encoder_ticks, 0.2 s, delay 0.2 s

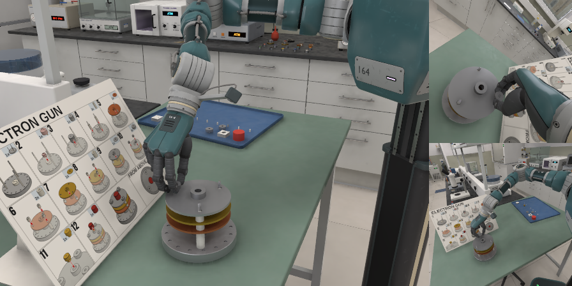R joints 96 40 -111 105 64 -41 44, 565 -33 120, 0 1 -100, 82 57 1, 16, tips 15 30 124, 23 59 125, 6 62 126, -10 40 60, -21 40 54. Torso joints 751. Base. Camera 805 635 523, -40 -82 -41, -90 44 -1
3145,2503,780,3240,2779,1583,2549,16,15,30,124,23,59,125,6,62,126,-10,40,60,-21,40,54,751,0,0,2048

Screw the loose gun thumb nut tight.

3118,2410,834,3275,2622,1211,3116,1,15,43,120,22,52,123,5,50,121,-10,41,57,-21,41,52,744,0,0,2048
